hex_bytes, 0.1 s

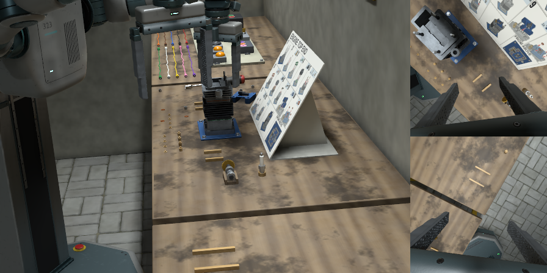R -81 386 1290, 0 100 1, -91 0 -40, 128. L 12 528 1795, -1 100 1, 87 1 -49, 88. Base. Camera 734, -2 36 93, 100 6 0

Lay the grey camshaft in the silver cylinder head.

8008008008008008000007198EA888804801960518800800800
